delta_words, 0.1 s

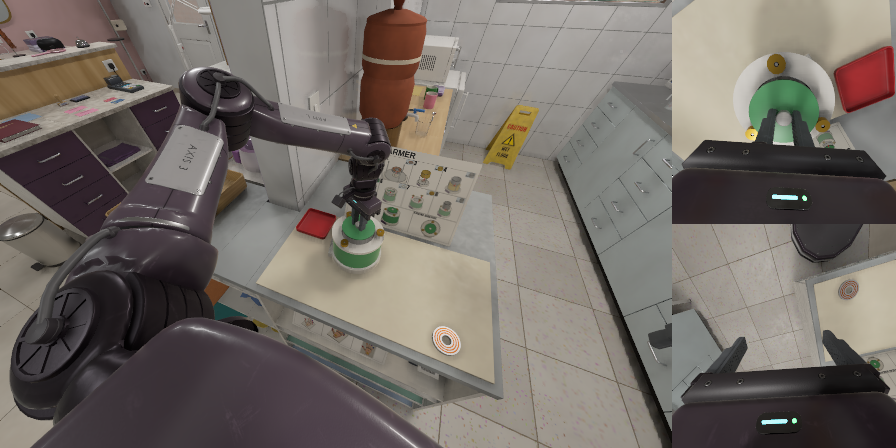R 516 354 61, 0 100 0, -83 0 55, 110. L 69 522 469, -1 100 0, -60 0 80, 22. Base. Head 34 48. Camera 690, 0 74 67, 100 0 0

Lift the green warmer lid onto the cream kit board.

R right 0 L up 5 tipaway 0 close 6 B500500500
